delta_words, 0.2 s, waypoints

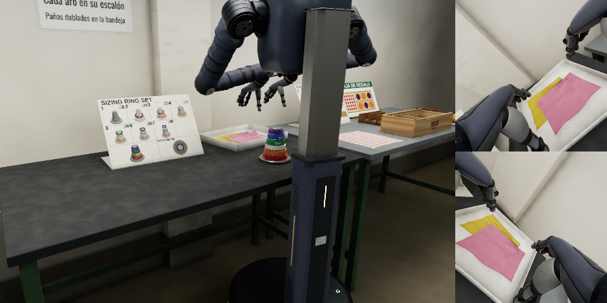R 252 250 1782, -6 100 5, -78 -8 62, 96, tips 15 -12 123, 21 104 125, 4 106 125, -12 107 122, -27 101 104. L 121 252 1656, -5 100 7, 58 8 -81, 96, tips 15 12 123, 21 -104 125, 4 -106 126, -13 -107 121, -28 -105 102. Base. Camera 453, 0 28 96, 100 -1 0

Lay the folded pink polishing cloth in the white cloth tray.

done
